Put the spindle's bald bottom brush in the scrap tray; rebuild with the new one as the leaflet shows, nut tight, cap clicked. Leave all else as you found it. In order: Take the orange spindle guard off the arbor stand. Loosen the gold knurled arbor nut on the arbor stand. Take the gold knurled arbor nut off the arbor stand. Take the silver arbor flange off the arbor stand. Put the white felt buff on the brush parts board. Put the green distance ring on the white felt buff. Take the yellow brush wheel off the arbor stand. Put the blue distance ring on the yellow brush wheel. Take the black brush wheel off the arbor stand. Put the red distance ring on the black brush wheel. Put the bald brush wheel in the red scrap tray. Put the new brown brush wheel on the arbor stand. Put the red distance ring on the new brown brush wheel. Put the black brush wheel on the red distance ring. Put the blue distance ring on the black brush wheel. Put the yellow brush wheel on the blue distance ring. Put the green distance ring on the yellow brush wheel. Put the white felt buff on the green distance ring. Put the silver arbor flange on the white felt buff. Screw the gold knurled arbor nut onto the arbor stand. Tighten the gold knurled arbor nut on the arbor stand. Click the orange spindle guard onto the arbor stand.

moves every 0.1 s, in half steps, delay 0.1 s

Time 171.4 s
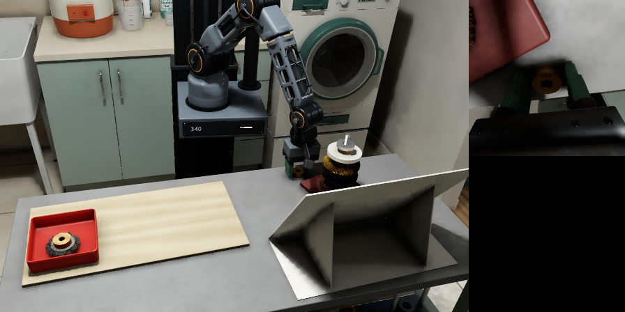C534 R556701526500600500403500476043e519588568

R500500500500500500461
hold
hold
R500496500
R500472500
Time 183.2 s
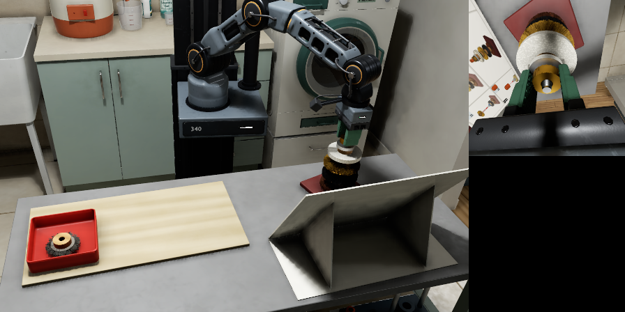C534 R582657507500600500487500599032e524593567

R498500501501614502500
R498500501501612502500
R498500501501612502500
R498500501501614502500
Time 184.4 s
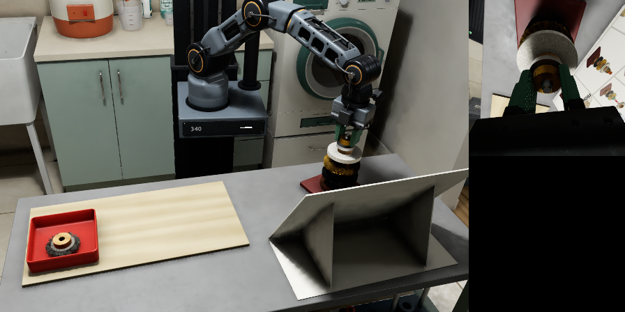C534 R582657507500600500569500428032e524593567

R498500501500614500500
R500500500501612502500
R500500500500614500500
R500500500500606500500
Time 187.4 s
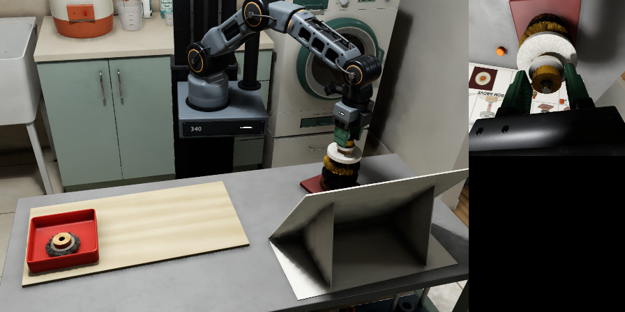C534 R582657507500600500571500571045e524593567

R500500500500386500500
R498500501502386499500
R498498501502388499500
R500500500500388500500
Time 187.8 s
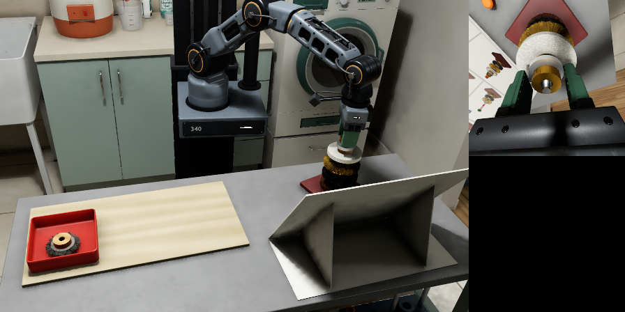C534 R582657507500600500495500600045e524593567

R500500500499386498500
R500500500500388500500
R499498498500388500500
R500500500500386500500
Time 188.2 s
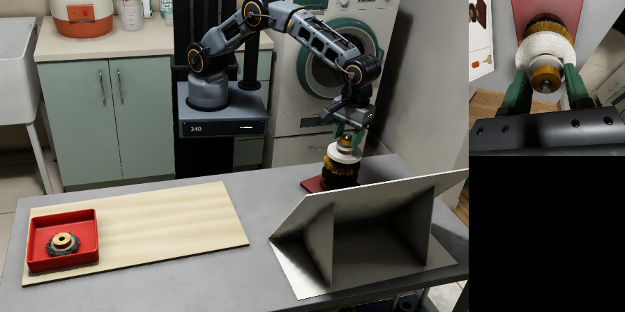C534 R582657507500600500423500564045e524593567

R500500500500386500500
R500498500500388500500
R500498500502412499500
R500500500502454499500
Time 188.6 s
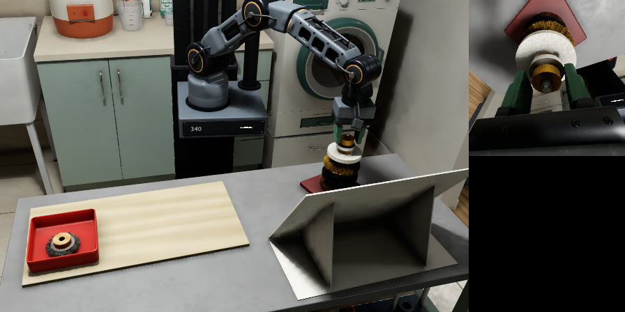C534 R582657507500600500401500487045e524593567

hold
hold
R500500500500502500460
R500500500500502500460
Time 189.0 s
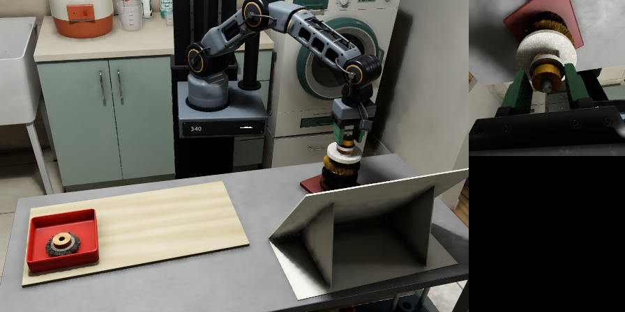C534 R582657507500600500403500476045e524593566

R500500500500500500460
hold
R500500500500500500463
hold
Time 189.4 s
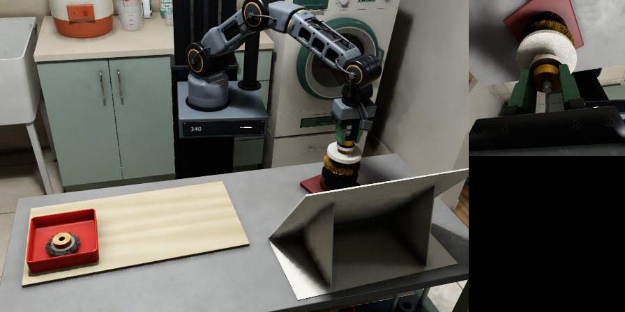C534 R582657507500600500403500476033e524593566

R500500500500508500500
R500500500500546500500
R500500500498588501500
R498500501498610501500
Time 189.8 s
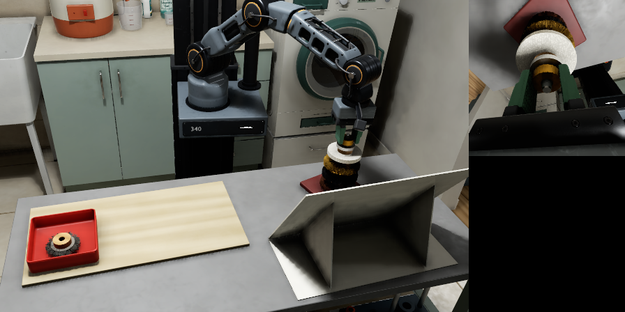C534 R582657507500600500400500499032e524593566

R498500501498614501500
R498500501498612501500
R498500501498612501500
R498500501501614502500
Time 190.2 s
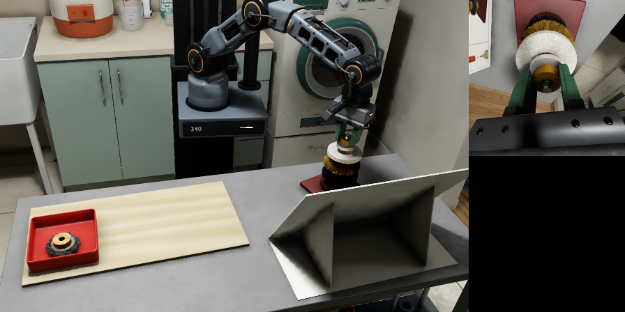C534 R582657507500600500431500573032e524593567

R498500501501614502500
R498500501501612502500
R498500501501614502500
R498500501501614502500
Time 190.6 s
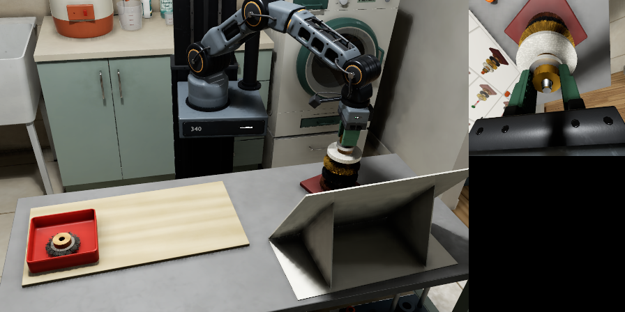C534 R582657507501600500508500600032e524593567

R498500501501614502500
R498500501501612502500
R498500501501614502500
R498500501501614502500
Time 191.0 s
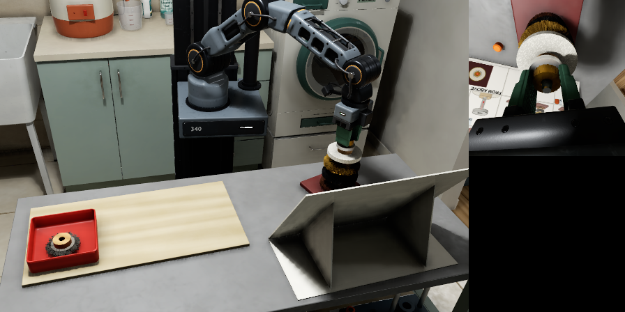C534 R582657507501600500579500561032e524593567

R498500501501612502500
R498500501501612502500
R498500501501614502500
R498500501501614502500
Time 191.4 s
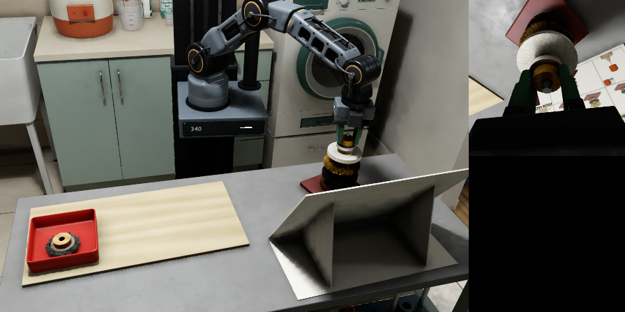C534 R582657507500600499598500483032e524593567

R498500501501614502500
R498500501501614502500
R498500501502614499500
R498500501500612500500
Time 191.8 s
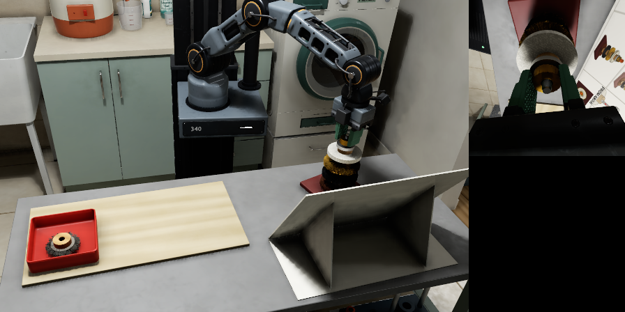C534 R582657507500600499553499415032e524593567

R500500500501612502500
R500500500500614500500
R500500500500606500500
R500500500500568500500
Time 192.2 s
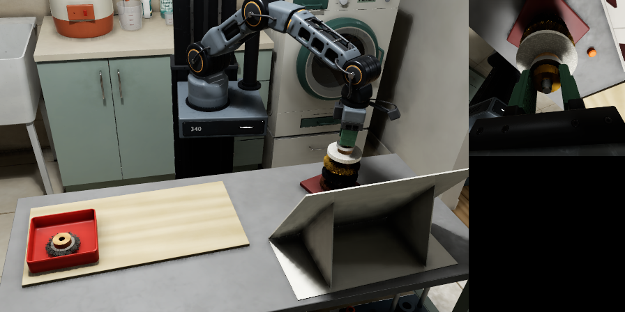C534 R582657507500600500473500404032e524593567

hold
R500500500500504500500
hold
R500500500500500500513
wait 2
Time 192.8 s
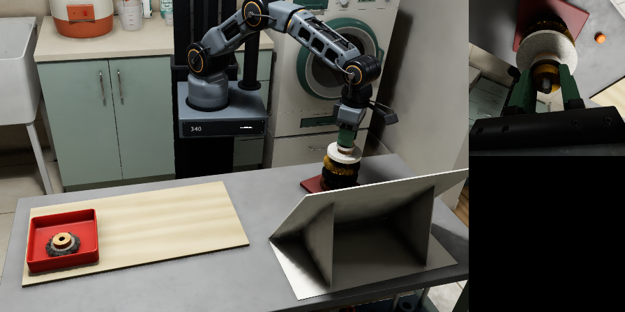C534 R582657507500600500454500411032e524593567

hold
hold
hold
R498500501500492500500
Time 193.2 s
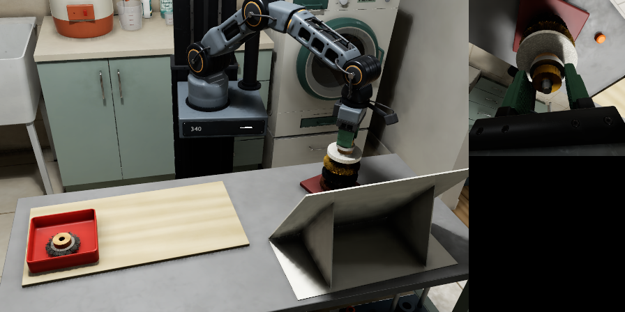C534 R582657507500600500454500411045e524593567

R498500501500454500500
R500498500502412499500
R500498500502392499500
R499500498500388500500
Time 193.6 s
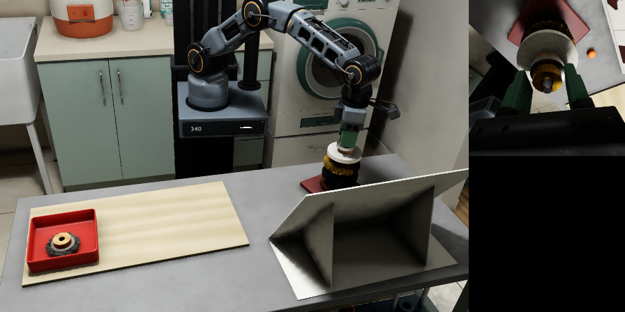C534 R582657507500600500496500400045e524593567

R500500500500386500500
R500500500500386500500
R500500500500388500500
R500500500500388500500
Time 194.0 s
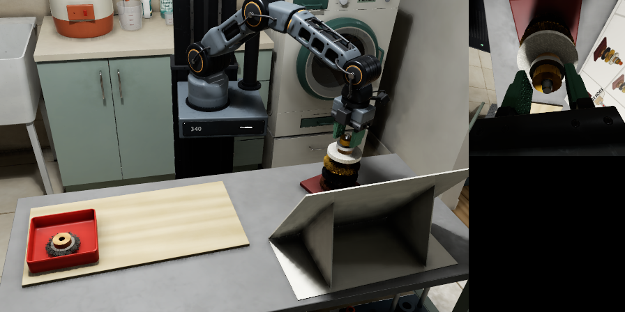C534 R582657507500600500571500430045e524593567

R500498500502386499500
R500500500502386499500
R500500500500386500500
R500500500500388500500
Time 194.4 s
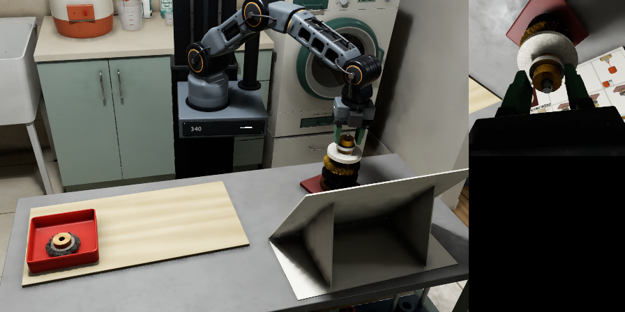C534 R582657507500600500600500506045e524593566

R500498500500388500500
R497500499500388500500
R498500501500386500500
R500500500502386499500
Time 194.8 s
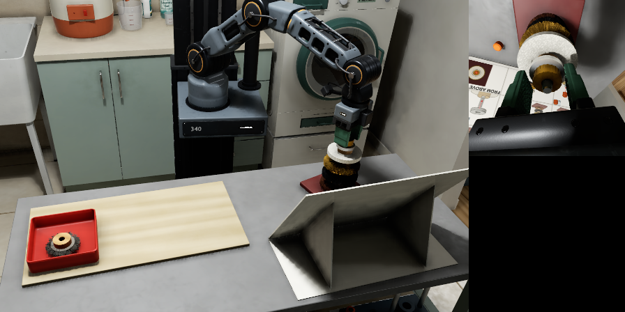C534 R582657507500600500563500578045e524593567

R500500500502386499500
R500500500500388500500
R500498500500388500500
R500498500500386500500
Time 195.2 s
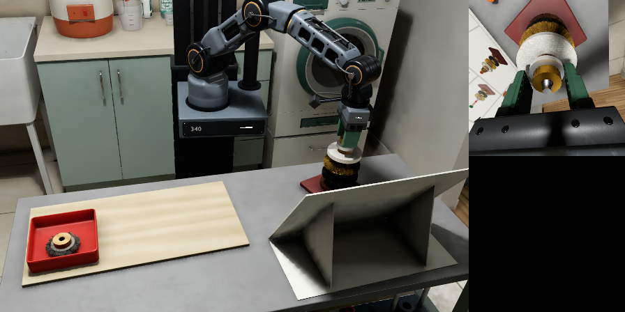C534 R582657507500600500485500599045e524593567

R500500500500388500500
R500500500500388500500
R500500500502386499500
R500500500502386499500
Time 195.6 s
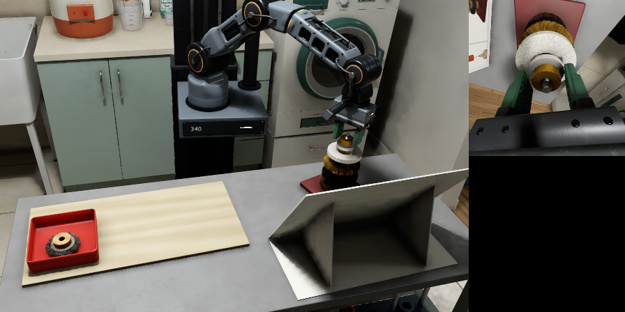C534 R582657507499600500417500555045e524593567

R500500500499386498500
R500500500499394498500
R498498501500434500500
R499500498500476500500
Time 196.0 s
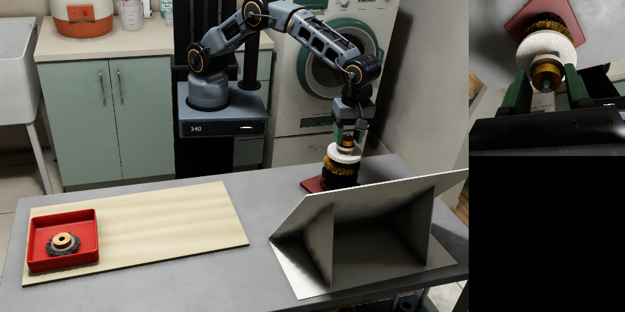C534 R582657507500600500402500480045e524593567

R500500500500496500500
hold
R500500500500500500460
R500500500500500500460
R500500500500500500460
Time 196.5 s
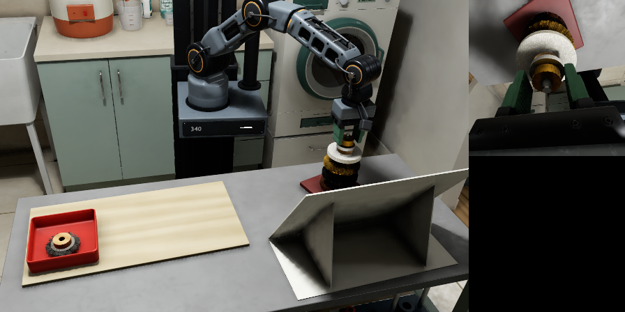C534 R582657507500600500403500476045e524593567

hold
R500498500500502500464
hold
R498498501500508500500
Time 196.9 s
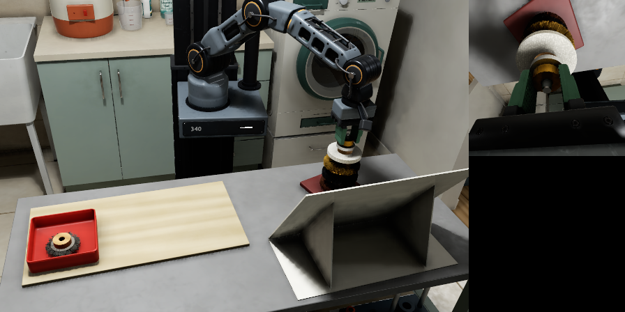C534 R582657507500600500403500476033e524593567

R498500501500546500500
R498500501500588500500
R498500501500608500500
R498500501500614500500
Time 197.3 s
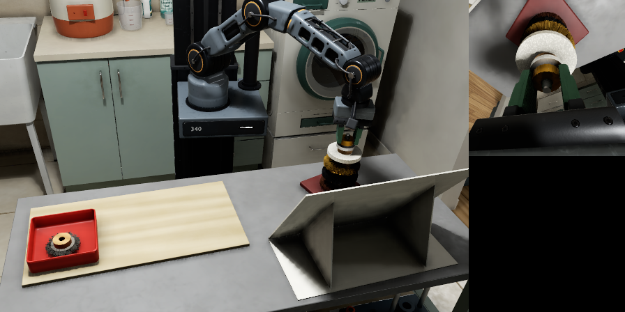C534 R582657507500600500402500519032e524593567

R498500501500614500500
R498500501500612500500
R498500501501612502500
R498500501501614502500
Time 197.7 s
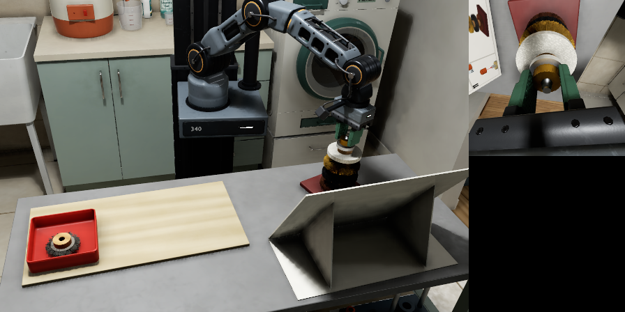C534 R582657507500600500448500585032e524593567

R498500501500614500500
R498500501501612502500
R498500501501614502500
R498500501501614502500
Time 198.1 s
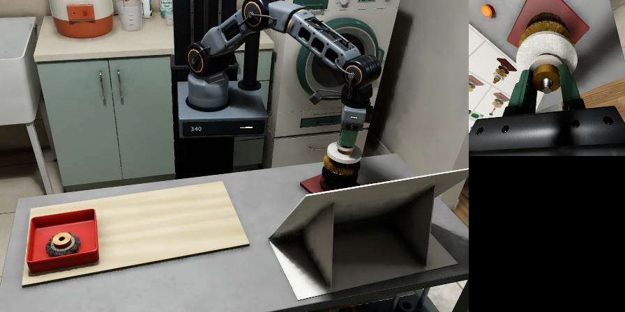C534 R582657507500600500528500596032e524593567

R498500501501614502500
R498500501501612502500
R498498501501614502500
R498498501500614500500
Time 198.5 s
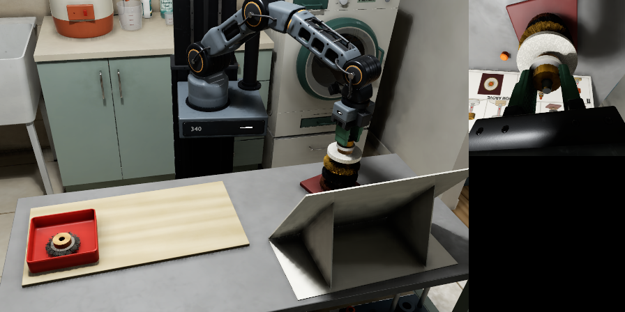C534 R582657507500600500590500543032e524593567

R498498501500612500500
R498498501501612502500
R498498501501614502500
R498498501501614502500
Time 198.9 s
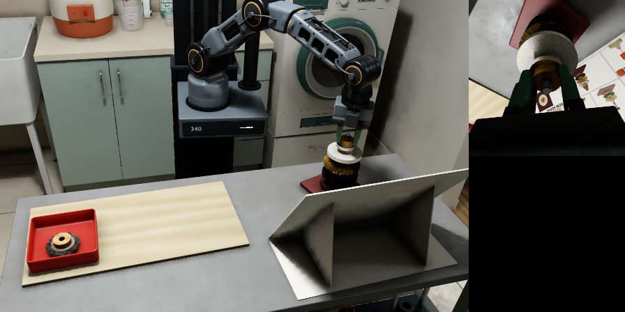C534 R582657507500600500593500462032e524593567

R498498501501614502500
R498498501501614502500
R498498501501612502500
R498498501501612502500
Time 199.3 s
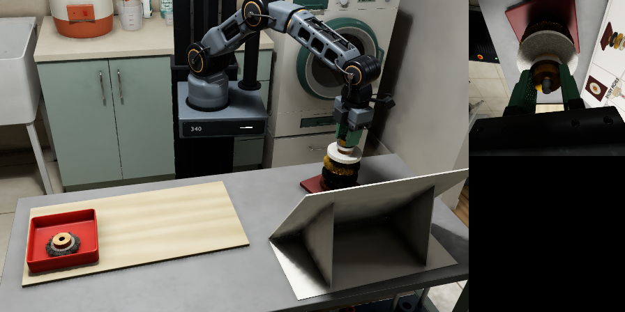C534 R582657507501600500534500406032e524593567

R498498501501614502500
R498498501501606502500
R498498501501568502500
hold
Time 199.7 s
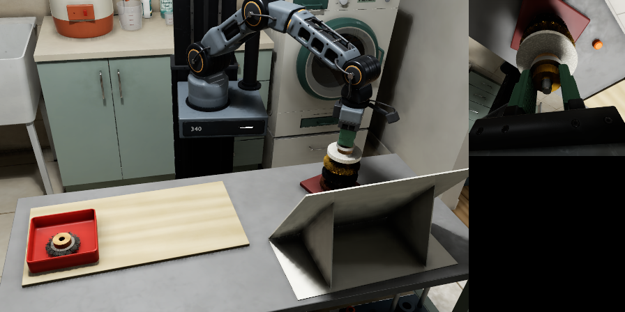C534 R582658507501600500459500409032e524593567

hold
hold
R498498501501500502513
hold
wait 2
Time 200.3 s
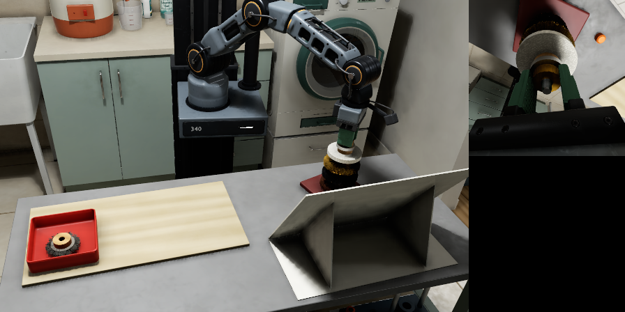C534 R582657507500600500454500411039e524593567

R500500500
hold
R500500500500476500500
R500500500500434500500
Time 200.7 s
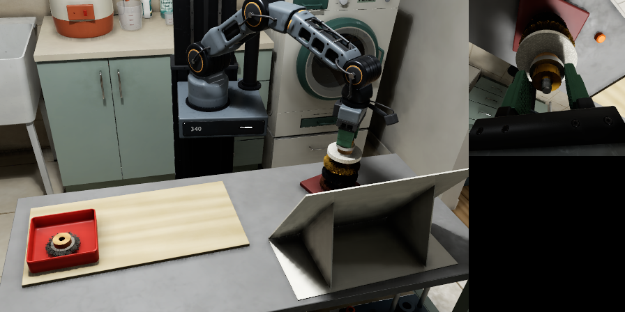C534 R582657507500600500456500410045e524593567

R500500500502406499500
R500500500502396499500
R498500501499394498500
R498500501499392498500
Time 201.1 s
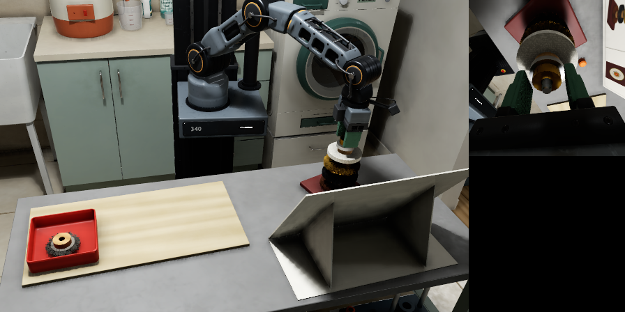C534 R582657507500600500522500402045e524593566

R500498500500392500500
R502498499500394500500
R500500500500394500500
R498500501500394500500
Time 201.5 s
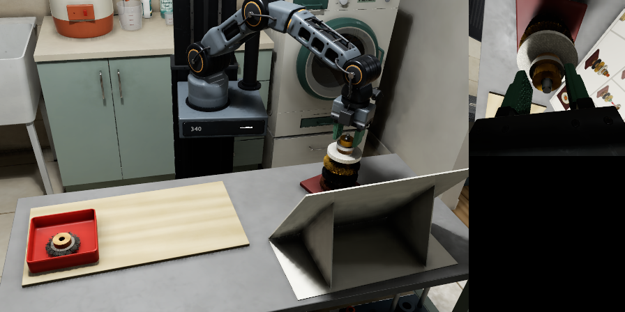C534 R582657507500600500585500447045e524593567

R500500500500394500500
R500500500502394499500
R500500500502392499500
R499500498500392500500
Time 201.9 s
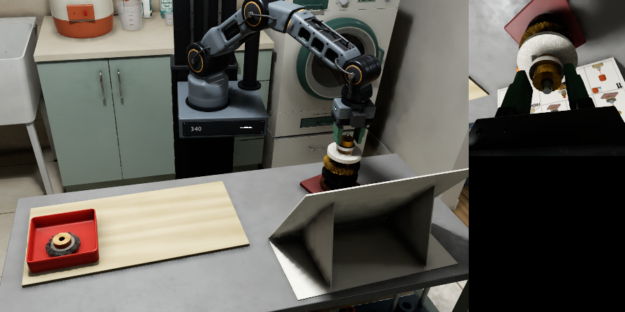C534 R582657507500600500597500522045e524593567

R500500500500394500500
R500500500500394500500
R500498500500394500500
R500498500500394500500
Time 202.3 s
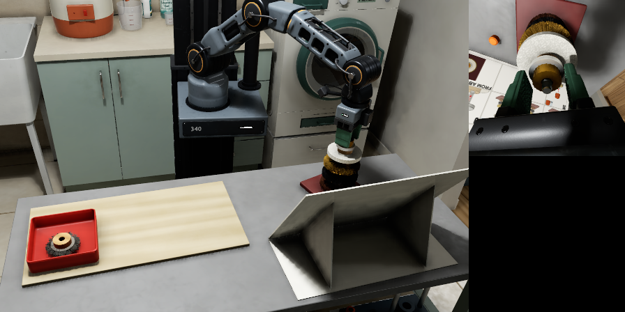C534 R582657507500600500553500585045e524593566

R500500500500394500500
R500500500500394500500
R498500501500394500500
R500500500500394500500
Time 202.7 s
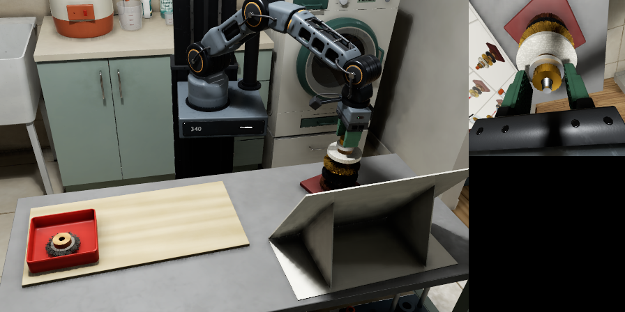C534 R582657507500600500478500598045e524593567

R500500500500392500500
R500500500502392499500
R500498500502418499500
R500498500500460500500
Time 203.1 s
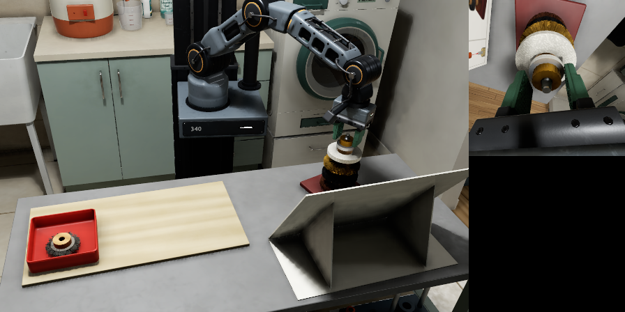C534 R582657507500600500416500554045e524593567

R500500500
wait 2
R500500500500500500460
R500500500500500500460
R500500500500500500460
hold
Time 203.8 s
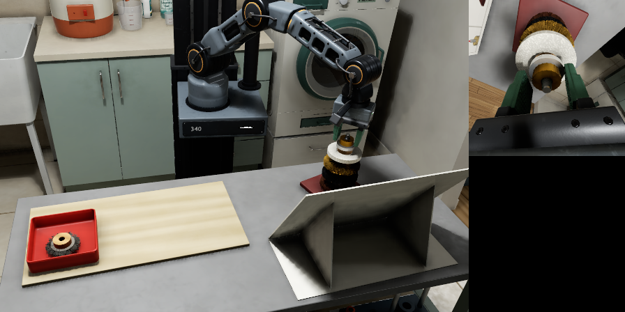C534 R582657507500600500411500546045e524593567

R498500501500500500460
hold
hold
hold
R498500501500522500500
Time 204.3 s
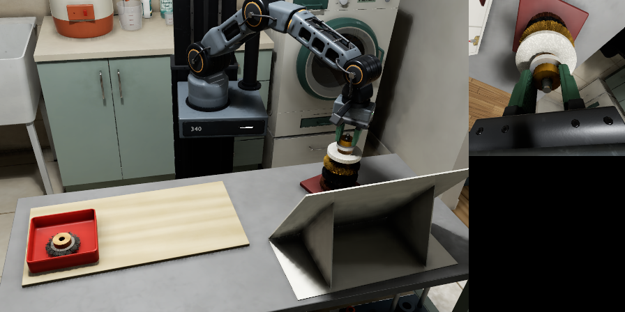C534 R582657507500600500411500546032e524593567

R498500501500562500500
R498500501500592500500
R498500501500602500500
R498500501500604500500
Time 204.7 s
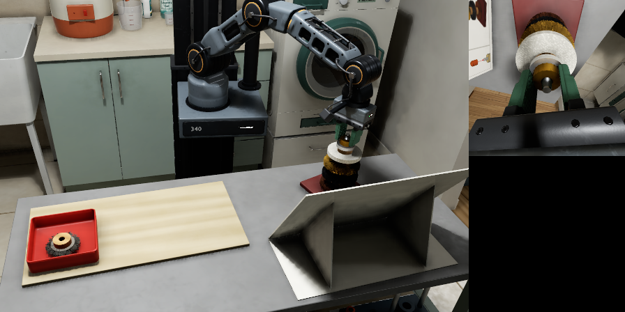C534 R582657507500600500435500576032e524593567

R498500501500604500500
R498500501498604501500
R498500501498604501500
R498500501500602500500
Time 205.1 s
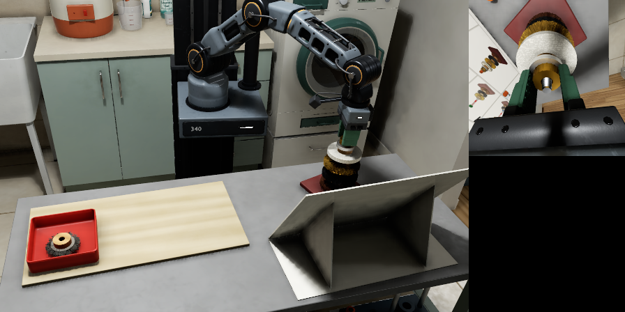C534 R582657507500600500504500600032e524593567

R498500501500604500500
R498500501501604502500
R498500501501602502500
R498500501499602503500
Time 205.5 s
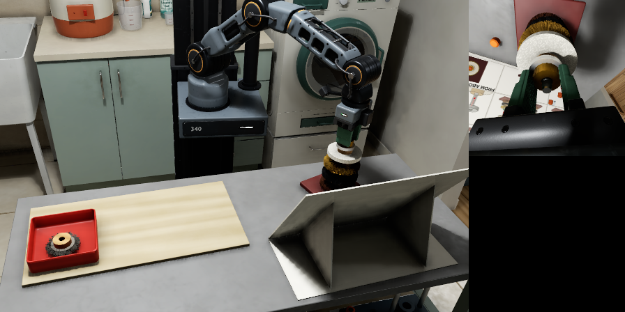C534 R582657507500600500572500570032e524593566

R498500501499604503500
R498500501501602502500
R498500501501602502500
R498500501501602502500
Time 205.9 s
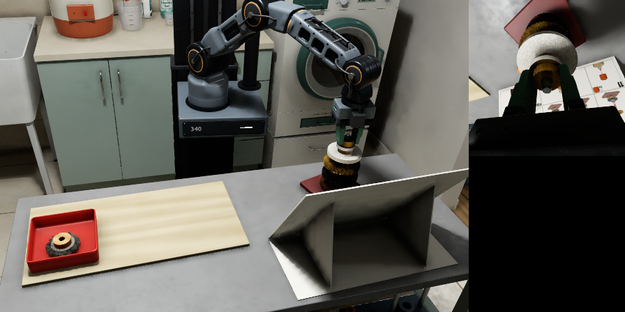C534 R582657507500600500600500502032e524593566

R498500501499604503500
R498500501499604503500
R498500501501604502500
R498500501500584500500
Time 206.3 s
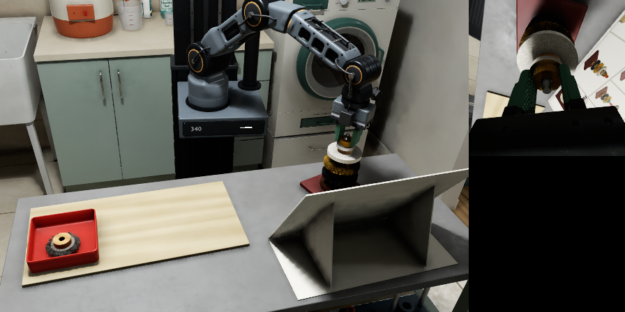C534 R582657507500600500575500434035e524593567

R498500501500544500500
hold
hold
R500500500501500502517
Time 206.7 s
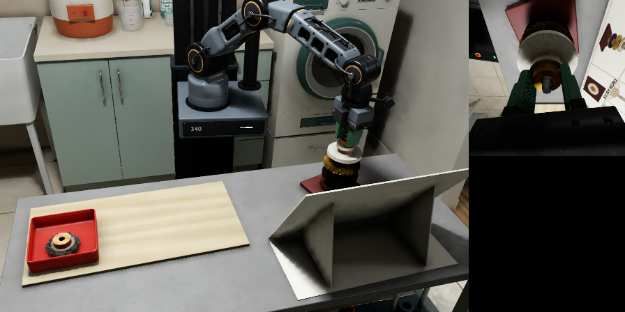C534 R582657507500600500545499411035e524593567

hold
R500500500500500500500
hold
hold
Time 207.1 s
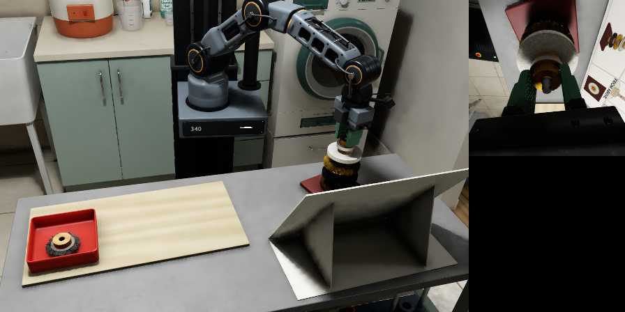C534 R582657507500600500545500411037e524593567

hold
R500494500
R500468500
R496442495500502500500
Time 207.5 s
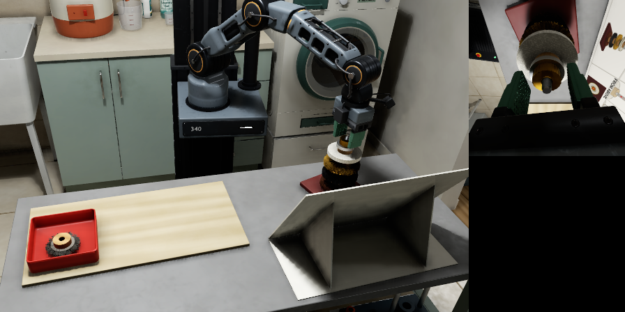C534 R582657507500600500545500411052e524593567

R473444471500510500500
R448468442500518500500
R435508429502524499500
R437540432500528500500
